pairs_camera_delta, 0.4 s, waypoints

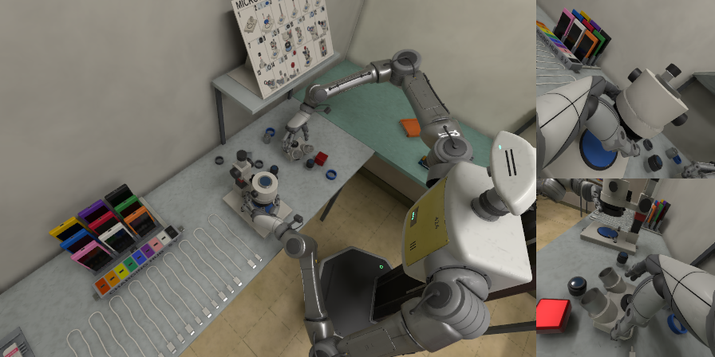R 132 -156 1225, 7 72 69, -83 43 -37, 104, tips 9 -10 133, 25 112 135, 7 113 136, -11 43 71. L -21 66 997, -5 -68 73, 100 1 8, 91, tips 10 3 134, 26 -105 136, 7 -105 135, -11 -44 70. Base. Camera 995, 7 -55 -83

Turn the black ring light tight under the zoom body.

R: position x=+0 y=+0 z=+0 grip=-1 thumb thumb_x=+0 thumb_y=+0 thumb_z=+0 index index_x=+0 index_y=+0 index_z=+0 middle middle_x=+0 middle_y=+0 middle_z=+0 ring ring_x=+0 ring_y=+0 ring_z=+0 | L: position x=+0 y=+1 z=+0 rotation rx=-1.9 ry=+9.7 rz=+14.1 grip=-2 thumb thumb_x=+0 thumb_y=-3 thumb_z=+0 index index_x=+0 index_y=+1 index_z=+0 middle middle_x=+0 middle_y=+2 middle_z=+0 ring ring_x=+0 ring_y=+0 ring_z=+0 | base forward=+0 left=+0 turn_left=+0.0
